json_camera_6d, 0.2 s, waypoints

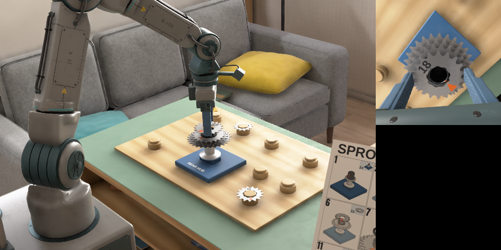R 55 -2 1608, 7 89 45, -8 45 -89, 73. Base. Camera 850, -6 -89 -44
{"arm": {"position": [0.055, -0.002, 1.608], "rotation": [0.994, -0.027, -0.104, -0.081, 0.452, -0.888], "gripper": 0.073}, "base": [0.000, 0.000, 0.000]}

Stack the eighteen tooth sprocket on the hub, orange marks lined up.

{"arm": {"position": [0.054, 0.000, 1.608], "rotation": [0.994, -0.027, -0.104, -0.081, 0.453, -0.888], "gripper": 0.063}, "base": [0.000, 0.000, 0.000]}
